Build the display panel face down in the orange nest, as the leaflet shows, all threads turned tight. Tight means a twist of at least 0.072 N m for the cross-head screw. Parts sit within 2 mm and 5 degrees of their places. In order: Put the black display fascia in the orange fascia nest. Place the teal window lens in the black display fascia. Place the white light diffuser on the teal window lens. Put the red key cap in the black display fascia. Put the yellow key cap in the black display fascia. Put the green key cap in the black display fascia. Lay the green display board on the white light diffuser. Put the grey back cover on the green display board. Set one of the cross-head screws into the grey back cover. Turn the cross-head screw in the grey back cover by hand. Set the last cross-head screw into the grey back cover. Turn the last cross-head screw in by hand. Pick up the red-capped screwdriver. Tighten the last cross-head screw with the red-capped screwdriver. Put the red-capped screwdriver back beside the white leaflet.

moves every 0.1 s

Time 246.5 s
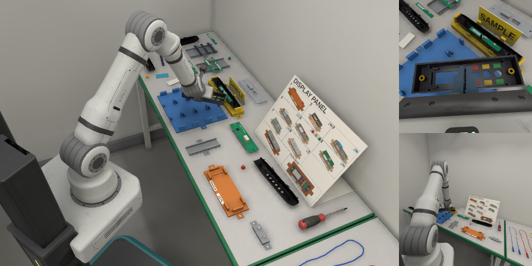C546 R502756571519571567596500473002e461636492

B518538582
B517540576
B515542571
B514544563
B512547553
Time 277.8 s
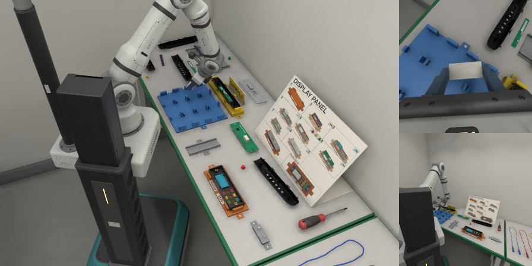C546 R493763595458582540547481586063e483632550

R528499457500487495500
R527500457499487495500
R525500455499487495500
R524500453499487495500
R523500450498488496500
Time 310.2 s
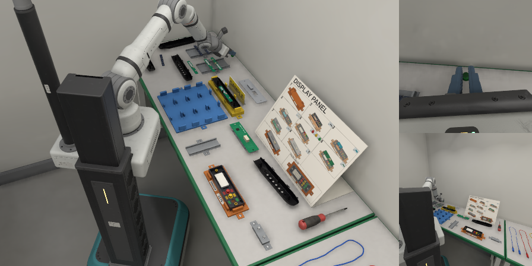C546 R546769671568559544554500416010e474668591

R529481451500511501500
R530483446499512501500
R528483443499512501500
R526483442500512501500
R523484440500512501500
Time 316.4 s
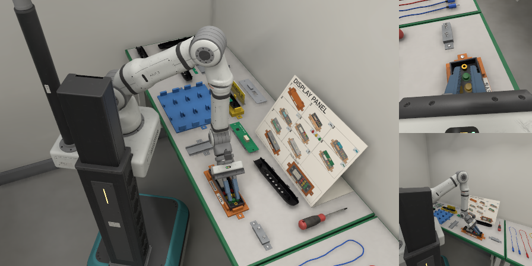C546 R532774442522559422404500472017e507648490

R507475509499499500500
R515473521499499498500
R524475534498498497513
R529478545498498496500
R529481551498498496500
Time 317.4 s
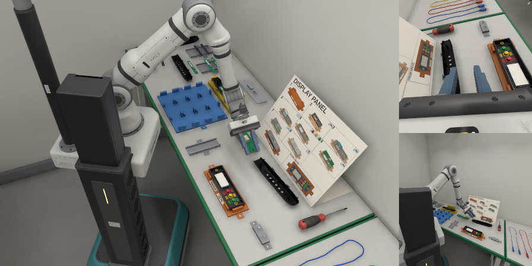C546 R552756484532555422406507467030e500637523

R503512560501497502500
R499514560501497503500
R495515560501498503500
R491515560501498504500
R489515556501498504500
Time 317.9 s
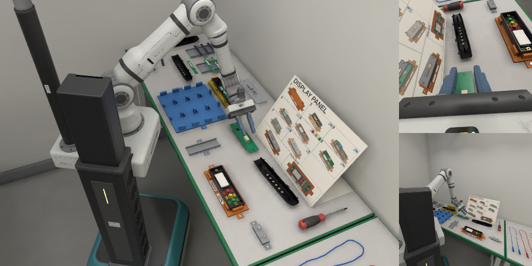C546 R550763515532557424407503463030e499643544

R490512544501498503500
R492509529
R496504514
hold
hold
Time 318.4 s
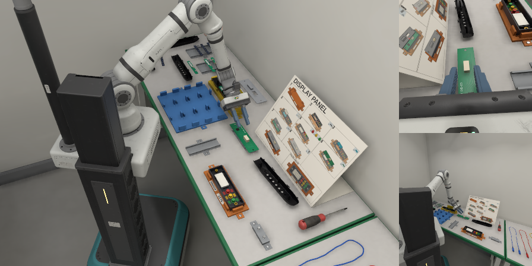C546 R547766529532558425408500461030e497647553

hold
hold
R501502497
R503505492500499501500
R505510486
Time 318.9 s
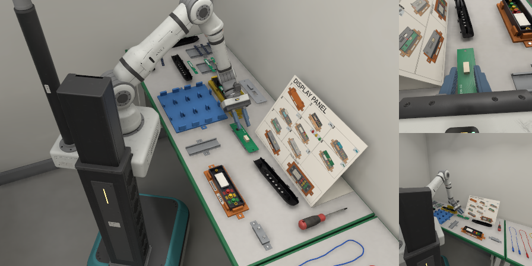C546 R548768527532559426408500461030e498647552

R507513481
R507514481
R507514484
R504513490
R502511495
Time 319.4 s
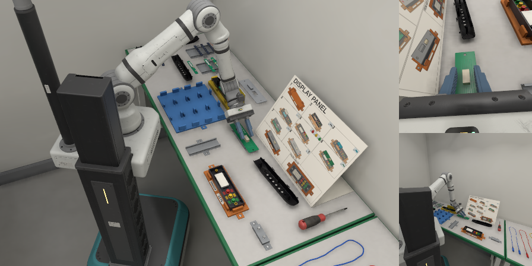C546 R551775519532559426408500461030e504652548

R500508499500499500500
R500504500
R500502500
hold
R500500500500500500470
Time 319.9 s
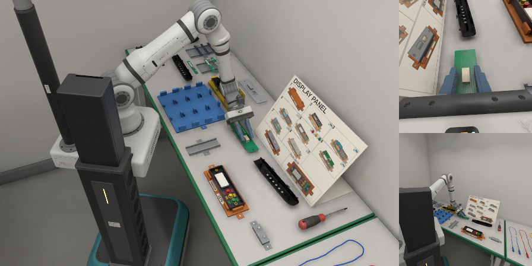C546 R551777519532559426408500460030e505654549

hold
hold
hold
hold
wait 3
R500497500
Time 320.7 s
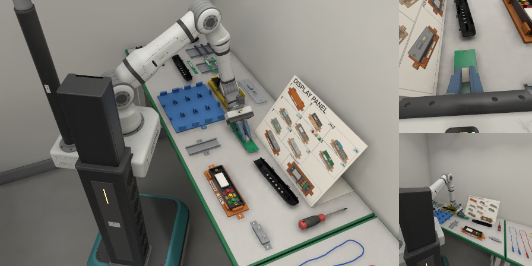C546 R551777519532559426408500460013e505654549

R500493499
R500484495
R501477488500500499500
R502473473499501498500
R503473459498501497500
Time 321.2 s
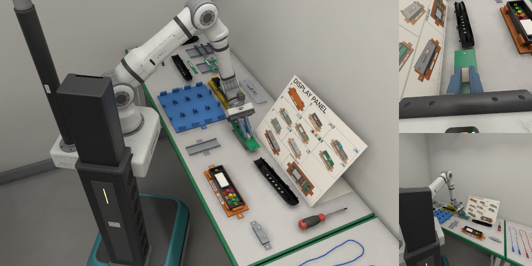C546 R551768514533558426408501460013e502647544

R502475449498501496500
R499477446498500496500
R495479445498500496500
R492481446499500497500
R487487447499500498500
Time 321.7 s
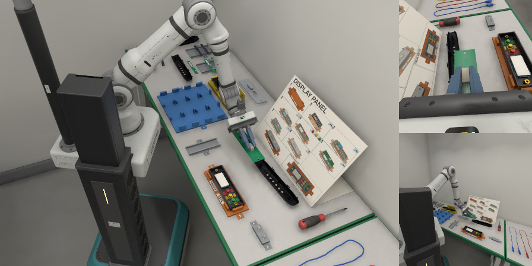C546 R550757487536554424408505460013e500637525

R482495447
R476505449499500502500
R471512450500500504500
R467517454501500504500
R466518459502500504500
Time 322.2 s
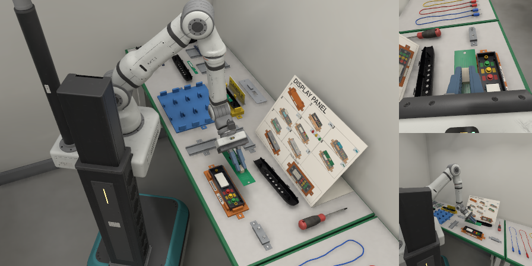C546 R538760461535555424408502460013e500636506

R471518469502500503500
R479517479502500503500
R488514490
R495510497
R499505500
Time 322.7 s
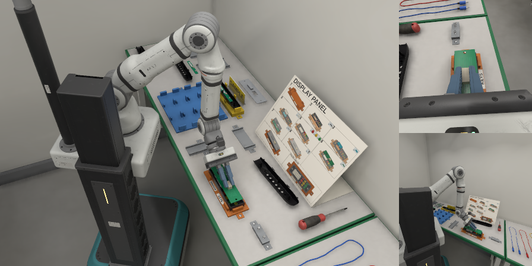C546 R528768451532559426408500460013e503640496

hold
hold
hold
R500502500
R500504500
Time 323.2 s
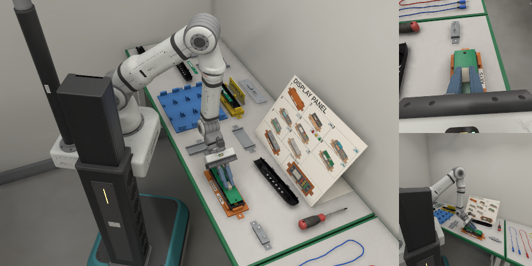C546 R528768451532559426408500460013e503641496

R500506500501500501500
R501507500
R500508500
R500508500
R500506500
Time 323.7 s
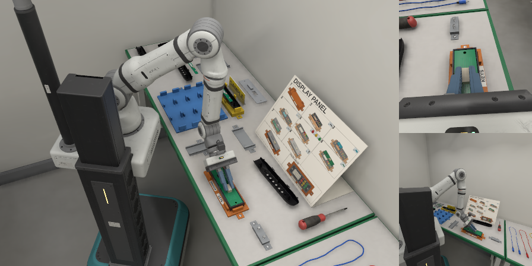C546 R529772451532560426408499460013e505644495

R500504500
hold
R500500500500501500510
R500500500500500500509
R500500500500500500500
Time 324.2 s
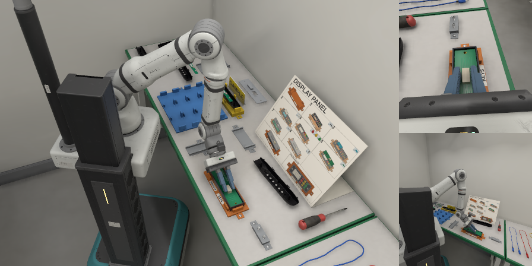C546 R529773451532560426408499460023e506645495

hold
hold
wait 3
R500496500
R500492500
R500484500500502499500
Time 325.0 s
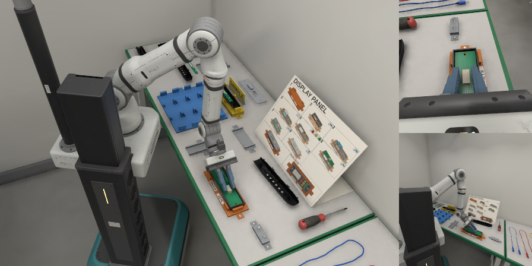C546 R528771451531560426408500461022e505644495

R501477501500506496500
R503474504501514491500
R504476507502522487508
R505481513503528483500
R504486519504532480500
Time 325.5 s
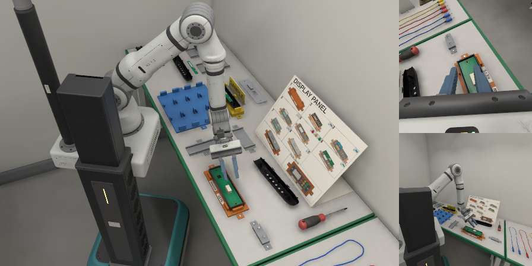C546 R530760455517557420402520493030e500636502

R503490526505533479500
R502492533506533480500
R501495540507533480500
R500497547508534481500
R500500552510533482500
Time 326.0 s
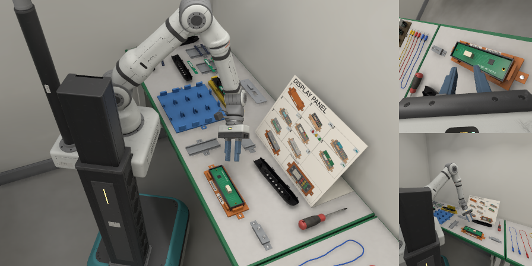C546 R531756475492565424429549550030e498634514

R501501555511532483500
R501503552510530486500
R502505549510528489500
R503507546510527491500
R504506545510526491500
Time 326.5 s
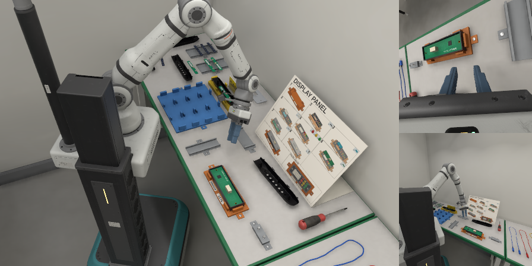C546 R532759500474580446475549584030e497634522

R506505547511525492500
R508504549511525493500
R510502552512525495500
R510501554512525496500
R512498557513525496500
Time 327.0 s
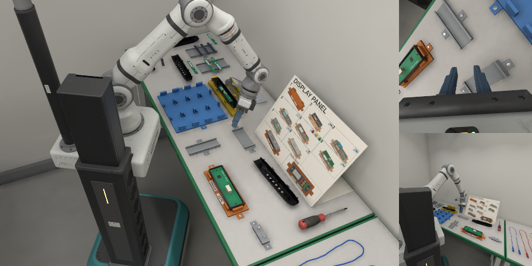C546 R536760527466591476519532593030e498635526

R514496558513524496500
R516493560514524497500
R516491561515523498500
R518490562515523499500
R520491561515522501500
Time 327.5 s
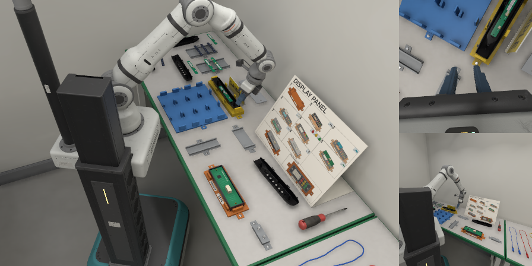C546 R545755558467594512557509582030e498637531

R523496561515522503500
R525502560515521505500
R526507559515521506500
R527509558515520507500
R527509556515520508500
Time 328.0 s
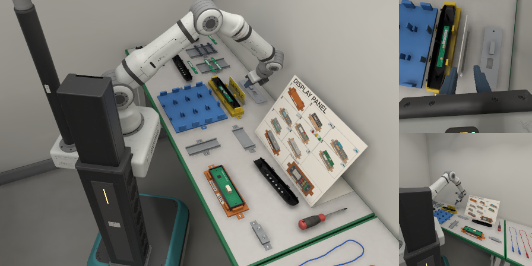C546 R557757589469583547582499557030e506649537

R525511553514518509500
R521517543512515507500
R516524530509511505500
R509526515506506503500
R503523505
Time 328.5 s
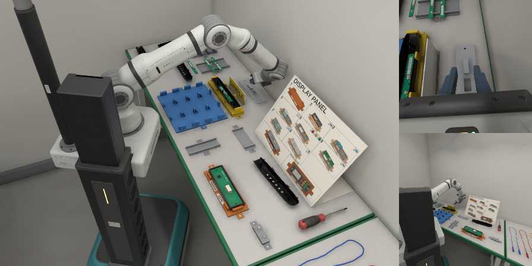C546 R565766606472571565592500540030e514666542

R500514500
hold
R500501499
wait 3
R499502502
R497505506
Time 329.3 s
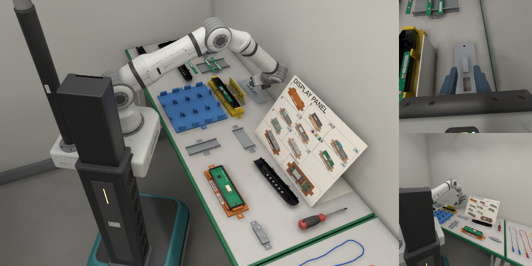C546 R565769606472571565592500540030e515668543

R494510512
R493513516
R493515516
R494514514
R496512509
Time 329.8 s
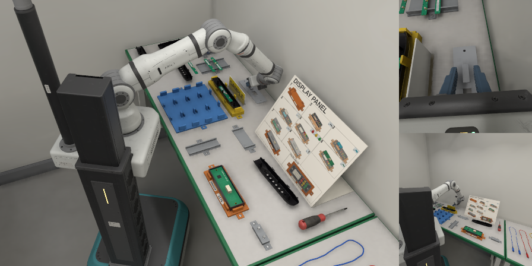C546 R562775613472571565592500540030e515673547

R498510504
R500507500
R500505499
hold
R500501500
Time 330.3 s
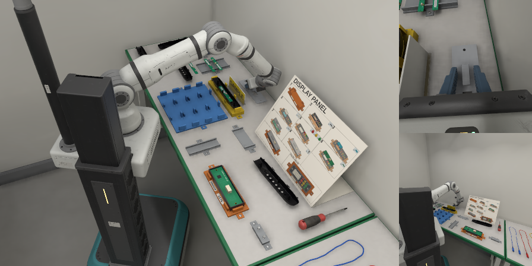C546 R562779614472571565592500540030e515675548

R500500500500500500470
hold
hold
hold
hold
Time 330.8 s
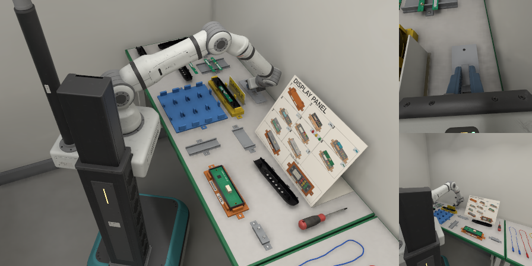C546 R562779614472571565592500540013e515675548

hold
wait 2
R500496500
R500491500
R500479499
R500467497501499499500
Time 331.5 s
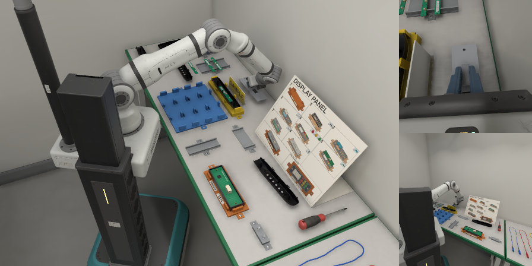C546 R562774614472571565592500540013e514672548

R499451493501499497500
R497442489501499495500
R494438486501498495500
R492439485502498495500
R489440484502498495500
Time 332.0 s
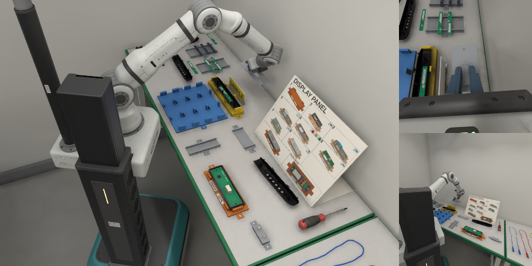C546 R559744608477571566591491542013e505650542

R487441482501498494500
R485446478501498494500
R485454474500499495500
R490471464499499497500
R496488454497499498500
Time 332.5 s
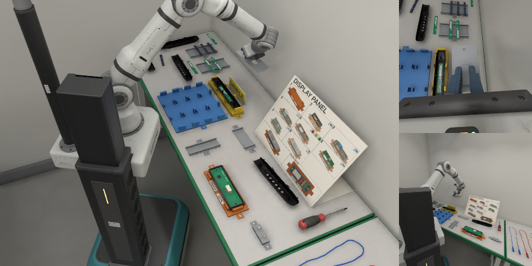C546 R553722594482573566588483543013e490630532

R501503444497498499500
R503510439496499499500
R500513437496499499500
R497512437495499500500
R494511438496499500500
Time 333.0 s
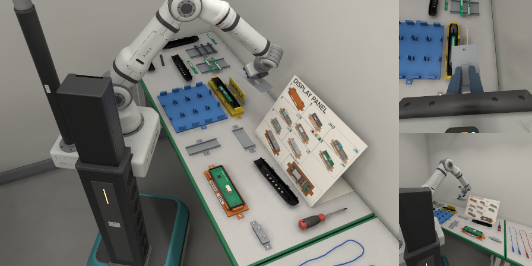C546 R553727563481577561587485546013e490627519

R491511439496499501500
R488510441496498501500
R485510442497498502500
R483510443497498502500
R482510444498499502500
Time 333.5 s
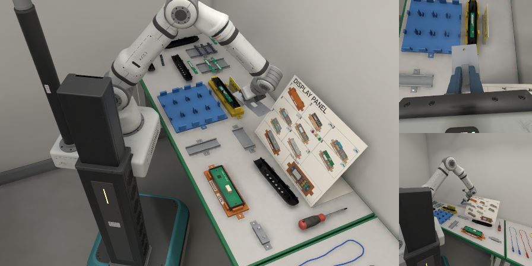C546 R546732533478580557587489549013e488625506

R484514444498500502500
R488519443499501503500
R490524442500502504500
R491527441500502505500
R488528442501503505500
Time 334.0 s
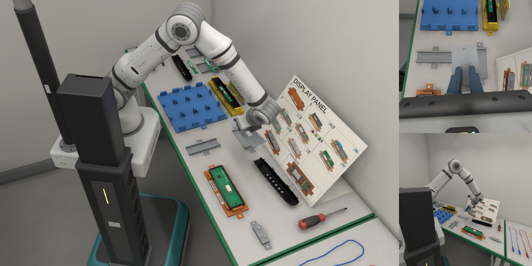C546 R540743503475578557588494547013e491630491

R485528443501503504500
R481527444502503504500
R478527446502503504500
R475527448502503504500
R473526452503503504500
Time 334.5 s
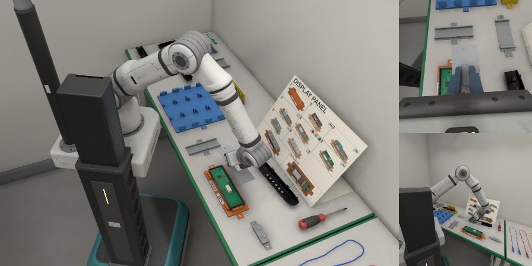C546 R529757475473573562591499541013e494641471

R475525461503502503500
R481523472502501502500
R489518486
R496511495
R499505499
